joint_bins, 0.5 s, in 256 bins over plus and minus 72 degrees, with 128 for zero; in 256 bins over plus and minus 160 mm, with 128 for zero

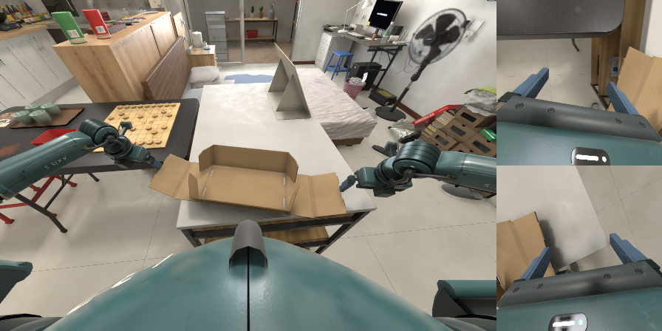R joints 101 78 -122 121 -116 64 59, 406 -366 59, 28 -9 -95, -15 -99 5, 108. L joints 53 63 -61 92 -114 70 18, 523 387 44, 31 0 -95, -15 -99 -5, 108. Torso joints 359. Base. Head 0 48. Camera 108 0 505, 67 0 -74, 0 -100 0

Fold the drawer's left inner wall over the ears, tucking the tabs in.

129 123 133 131 133 133 134 255 132 127 130 136 130 136 135 255 128 128 128 128 128 128
